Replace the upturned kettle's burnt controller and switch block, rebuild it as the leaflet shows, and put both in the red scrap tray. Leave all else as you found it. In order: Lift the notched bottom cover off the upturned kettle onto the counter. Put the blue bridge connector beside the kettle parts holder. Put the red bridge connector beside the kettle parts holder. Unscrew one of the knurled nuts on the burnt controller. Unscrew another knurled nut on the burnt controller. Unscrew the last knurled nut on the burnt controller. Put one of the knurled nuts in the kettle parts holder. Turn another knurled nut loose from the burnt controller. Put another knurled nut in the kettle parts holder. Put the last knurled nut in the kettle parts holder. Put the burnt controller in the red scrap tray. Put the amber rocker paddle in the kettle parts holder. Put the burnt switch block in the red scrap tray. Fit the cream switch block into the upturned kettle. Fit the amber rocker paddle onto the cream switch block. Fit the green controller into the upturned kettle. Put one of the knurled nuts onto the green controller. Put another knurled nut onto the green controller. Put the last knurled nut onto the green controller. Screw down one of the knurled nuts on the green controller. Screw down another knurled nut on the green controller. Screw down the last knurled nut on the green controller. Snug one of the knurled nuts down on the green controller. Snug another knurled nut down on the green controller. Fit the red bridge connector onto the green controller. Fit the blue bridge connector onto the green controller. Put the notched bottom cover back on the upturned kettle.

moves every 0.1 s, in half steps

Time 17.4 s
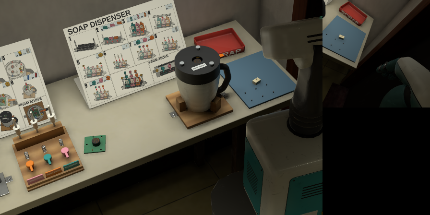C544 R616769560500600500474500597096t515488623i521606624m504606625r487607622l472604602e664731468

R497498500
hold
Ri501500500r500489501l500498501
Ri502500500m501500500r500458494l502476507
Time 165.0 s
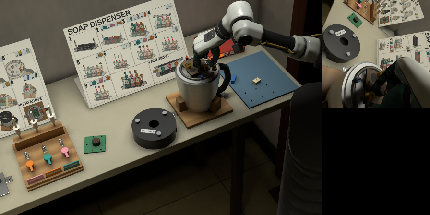C544 R509784592500598519400499502011t516529625i516566626m506543572r490541564l478539558e605769579

R500508497t499506500i500494500
R501508499t500503500i500496500
R501504499501494499500t500505499i500496499m500500499
R501502499501468499500t501509497i501492497m500500497r500500498l500500498
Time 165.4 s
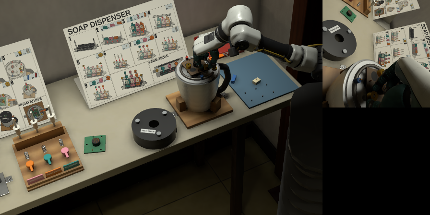C544 R509785592501598520400500505005t515532625i516561625m506543574r490541566l479539559e602774572

R501502499501436499500t501514495i502488495r500500497
R504500499500416500500m500500497l501500497
R504500499499408499500t499514495i502488496m500500497r500500497
R504500499499406499500t497513496m500500497r500500497l501501498
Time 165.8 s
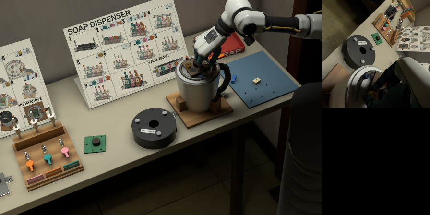C544 R510785592490598518414501449002t518536623i516560625m506544570r490540562l479539556e611756595

R501500501499406499500m500500497l500500498
R500500503499404501500t496511497m500500497r500500497l500500498
R497500503497402500500t495510497m500500497l500500498
R496498504499396501500t494509497i502487496m500500497r500501497l500501498
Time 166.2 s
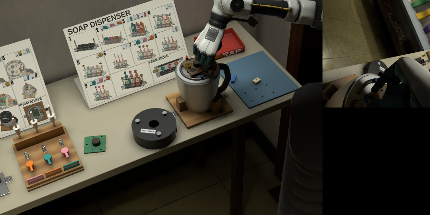C544 R511785592482598508463501407000t520539623i516558624m506544567r490540559l479540554e604749601

R493498504500390500500t497509497i502489497m500500497l500501498
R492498503500404500500
R489496500499444499500t496508497i502489496m500501498r500501498l500501498
hold
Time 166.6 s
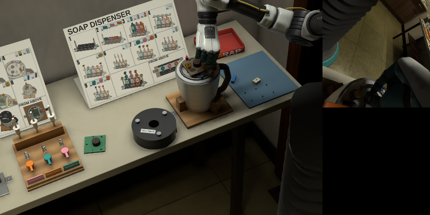C544 R511785592480598497515500401000t523542622i517557624m506544564r490542557l478541551e586755594

Rt493504499i501492497m500501499r500501499
Rt492503500i500493498r500501499
Rt493503499r500501500
Rt493500500i500496499m500499502r500500501l500499501
R490496496500500503500t493494501i500501500m500499505r500499503l501499503
